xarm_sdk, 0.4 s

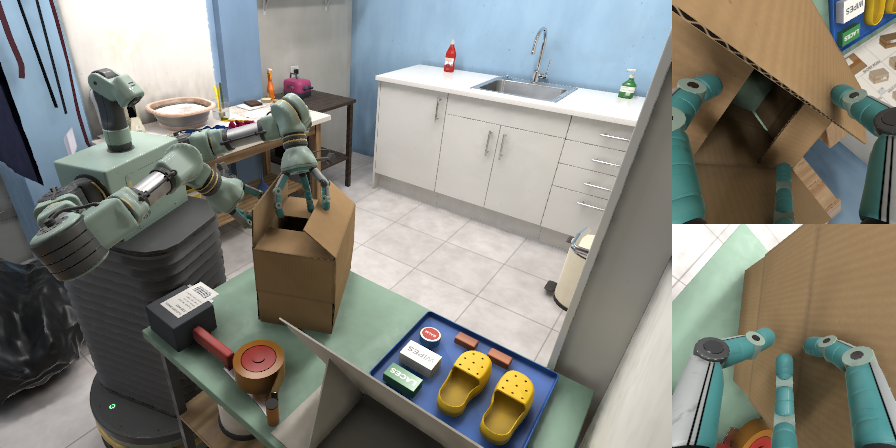R 443 -21 1011, 38 55 -74, 92 -18 33, 26, tips 0 -18 147, 13 24 147, -15 9 146. L 563 19 1041, 34 -37 -86, 91 -9 40, 113, tips 0 55 148, 61 -32 146, -60 -35 146. Base. Camera 957 -844 1544, -30 81 -50, 94 35 1
right.set_servo_cartesian([442.5, -21.3, 1011.3, 155.8, -35.4, 93.4])
right.set_gripper_position(157)
right.move_thumb(0.0, -18.5, 146.8)
right.move_index(12.7, 23.6, 147.3)
right.move_middle(-15.5, 9.4, 146.4)
left.set_servo_cartesian([562.7, 19.5, 1040.9, 155.1, 18.2, 76.3])
left.set_gripper_position(677)
left.move_thumb(0.0, 55.3, 148.1)
left.move_index(61.2, -32.3, 146.1)
left.move_middle(-59.8, -34.7, 146.3)
base.move(0.0, 0.0, 0.0)

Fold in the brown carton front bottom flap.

right.set_servo_cartesian([444.8, -21.3, 1012.4, 156.0, -35.5, 92.8])
right.set_gripper_position(192)
right.move_thumb(0.0, -17.9, 147.3)
right.move_index(18.2, 30.3, 148.9)
right.move_middle(-15.8, 9.5, 147.3)
left.set_servo_cartesian([561.4, 17.6, 1035.5, 153.8, 20.7, 75.5])
left.set_gripper_position(667)
left.move_thumb(0.0, 54.3, 148.3)
left.move_index(58.2, -36.0, 147.6)
left.move_middle(-59.6, -34.2, 146.1)
base.move(0.2, -0.1, 0.0)
